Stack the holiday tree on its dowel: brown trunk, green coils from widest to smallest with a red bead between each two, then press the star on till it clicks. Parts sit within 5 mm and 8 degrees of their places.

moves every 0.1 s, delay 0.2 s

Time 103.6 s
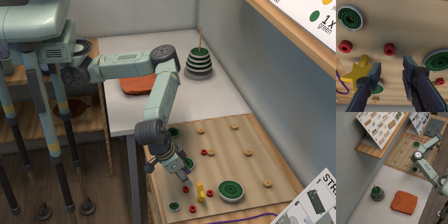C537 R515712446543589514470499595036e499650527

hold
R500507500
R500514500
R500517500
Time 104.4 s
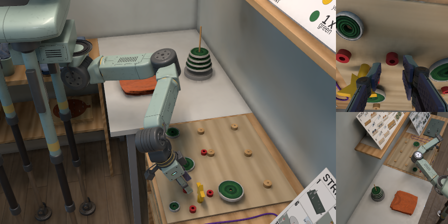C537 R516718445543589513471500596036e500653526

hold
R500500500500500500477
hold
hold
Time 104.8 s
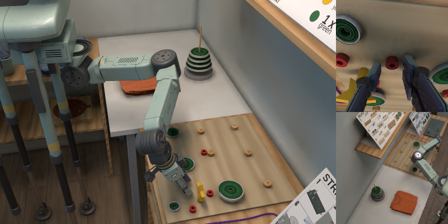C537 R516720445543589513471500596036e500654526

hold
hold
hold
hold
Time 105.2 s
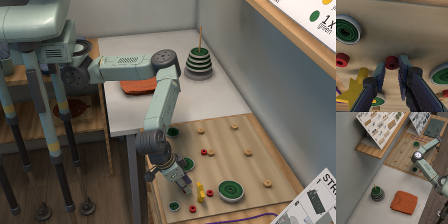C537 R516720445543589513471500596022e500654526

hold
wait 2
R500494500
R500487502
R501480509e501492510
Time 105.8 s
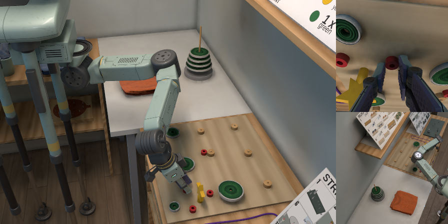C537 R516720445543589513471500596021e500654526

R502477519e502489520
R504475534e503486534
R504474545e502484544
R505475550e500484550
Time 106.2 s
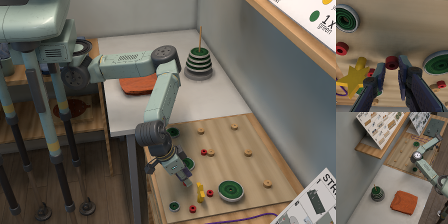C537 R516714447543589513471500596021e500651530

R505477552e497486552
R506479553
R506480554
R506481554
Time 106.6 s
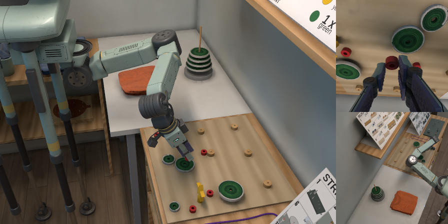C537 R518702468544589512471501596021e500644551

R505482554
R506482555501500500500
R506483554e480500551
R506483555
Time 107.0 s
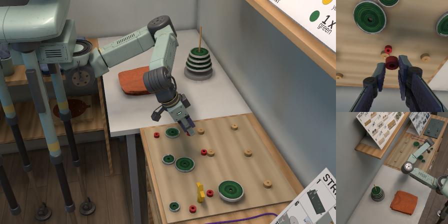C537 R520694491544589512471501596021e495640574

R506484553
R506483555
R506484554
R506484555500501500500
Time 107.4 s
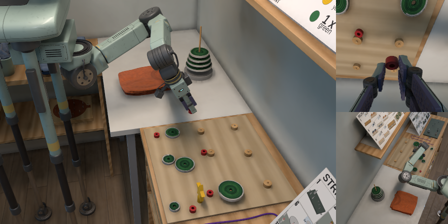C537 R522687511544589513471500596021e485640595

R506485553e468512537
R506484554e468514534
R507484555e465508530
R506485554501500500500e458494526
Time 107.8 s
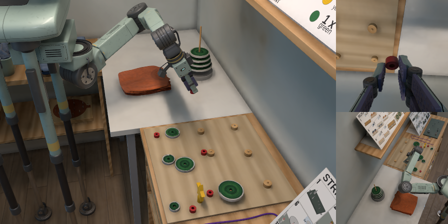C537 R525681533544589512472501596021e471644613

R506485555e457493523
R506485555e464503520
R507486555
R507486554
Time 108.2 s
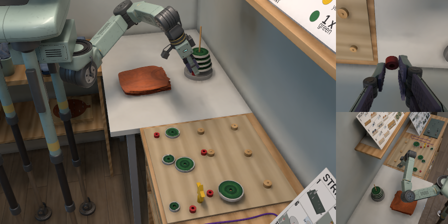C537 R528673559544589512473500596021e455644625

R506486556501500500500
R506486555
R507486556
R508487554500500500500
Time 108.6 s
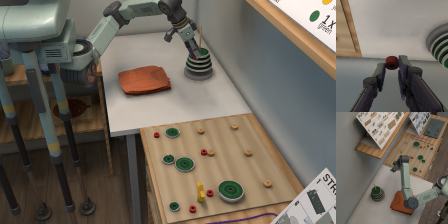C537 R531667582544589512473500596021e443648631

R508487555
R507488554
R508488555
R508490551501500499500
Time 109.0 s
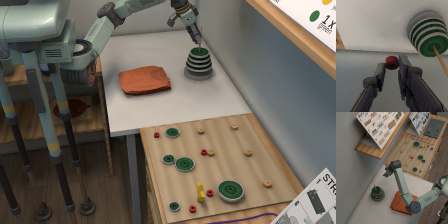C537 R534662605543589511474501596021e437650634

R508491548
R507493540
R507495532
R506497521
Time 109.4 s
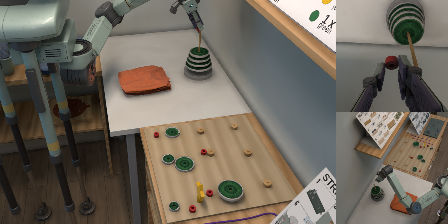C537 R537657627544589511474501597021e435650634

R504499514
R502500506
hold
hold
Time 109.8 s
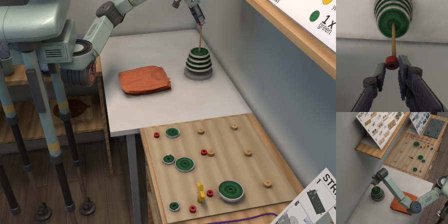C537 R539656637544589512474500597021e436650634

hold
R500502500
R500504500
R500507500
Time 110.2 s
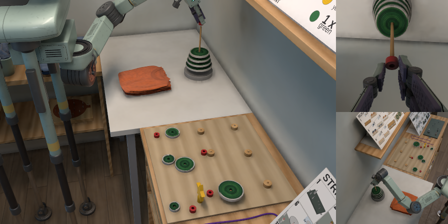C537 R539656638544589512474500596021e436650634

R500509500
R500513500e500511503
R500517500
R500524500
